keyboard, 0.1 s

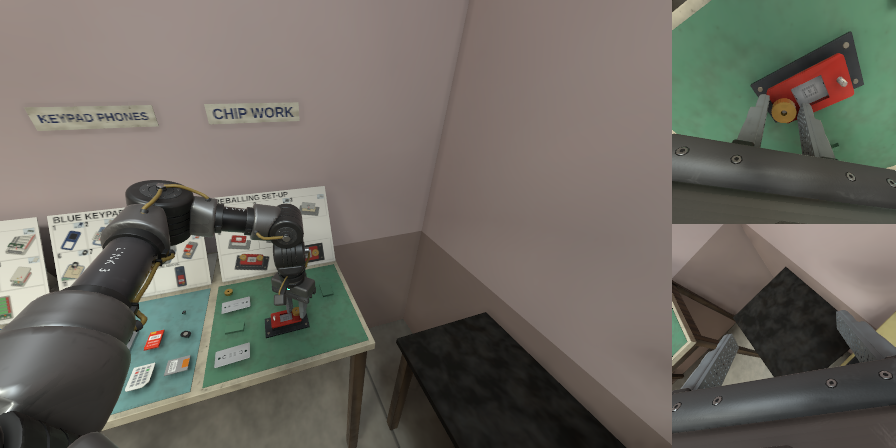R 555 317 131, 6 66 75, 96 16 -22, 110. L -114 562 477, 0 100 0, -92 0 40, 33. Base. Camera 609, 0 50 87, 100 0 0

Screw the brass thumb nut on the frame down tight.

L> e6 x16
